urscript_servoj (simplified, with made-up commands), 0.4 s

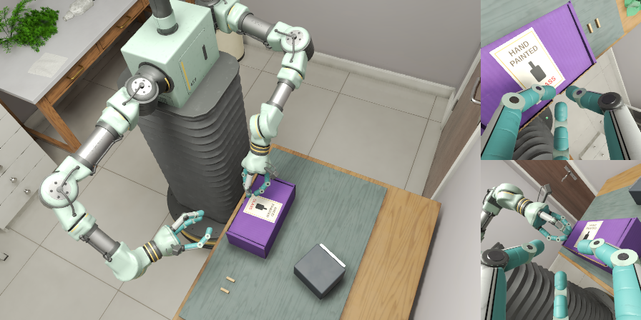R joints 68 97 -108 90 -147 -84 61, 339 -435 241, 44 89 -13, 13 -21 -97, 50, tips 0 -33 147, 29 17 147, -29 16 147. L joints 93 -8 -109 89 -103 45 -3, 410 -253 177, 1 -53 -85, 1 -85 53, 16, tips 0 16 147, 14 -8 147, -14 -8 147. Torso joints 433. Base. Camera 768 -766 1314, -33 45 -83, 88 46 -10
right: servoj([1.1832, 1.6858, -1.8888, 1.5775, -2.5580, -1.4619, 1.0729])
right: rq_move(165)
right: set_thumb([0.000, -0.033, 0.147])
right: set_index([0.029, 0.017, 0.147])
right: set_middle([-0.029, 0.016, 0.147])
left: servoj([1.6305, -0.1324, -1.9023, 1.5523, -1.8004, 0.7888, -0.0455])
left: rq_move(226)
left: set_thumb([0.000, 0.016, 0.147])
left: set_index([0.014, -0.008, 0.147])
left: set_middle([-0.014, -0.008, 0.147])
set_torso([0.433])
set_base([0.000, 0.000, 0.0000])

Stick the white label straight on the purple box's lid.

right: set_thumb([0.000, -0.032, 0.147])
right: set_middle([-0.029, 0.017, 0.147])
left: servoj([1.7640, 0.0598, -1.9078, 1.9252, -2.0663, 0.8168, 0.2839])
left: rq_move(199)
left: set_thumb([0.000, 0.022, 0.147])
left: set_index([0.020, -0.012, 0.147])
left: set_middle([-0.019, -0.011, 0.147])
set_base([0.000, 0.000, 0.0002])
